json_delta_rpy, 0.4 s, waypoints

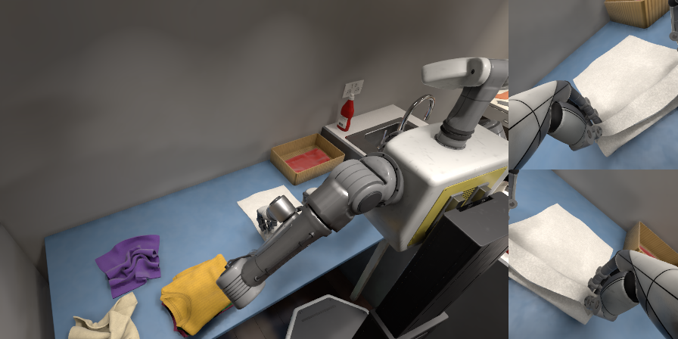R 410 51 69, -12 -2 -99, 98 12 -13, 1, tips 18 45 132, 25 62 135, 7 63 135, -11 58 131. L 390 263 69, -12 -1 -99, -99 -6 12, 0, tips 18 -46 132, 24 -62 135, 6 -61 135, -11 -57 131. Base. Camera -290 688 1081, 68 -33 -66, -40 -92 5

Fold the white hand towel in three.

{"right": {"position": {"x": 35.6, "y": 0.8, "z": -8.1}, "rotation": {"roll": 0.0, "pitch": 3.3, "yaw": -0.3}, "grip": 0.00, "thumb": {"thumb_x": 1.1, "thumb_y": 17.3, "thumb_z": -7.6}, "index": {"index_x": -2.0, "index_y": -13.8, "index_z": -5.1}, "middle": {"middle_x": 0.0, "middle_y": -7.9, "middle_z": -2.9}, "ring": {"ring_x": 0.0, "ring_y": -0.5, "ring_z": 0.0}}, "left": {"position": {"x": 36.2, "y": 3.0, "z": -8.8}, "rotation": {"roll": 0.2, "pitch": 3.4, "yaw": -0.1}, "thumb": {"thumb_x": 2.0, "thumb_y": -19.0, "thumb_z": -8.0}, "index": {"index_x": -1.2, "index_y": 13.3, "index_z": -5.4}, "middle": {"middle_x": -0.4, "middle_y": 6.2, "middle_z": -2.9}, "ring": {"ring_x": 0.0, "ring_y": 0.5, "ring_z": 0.0}}}
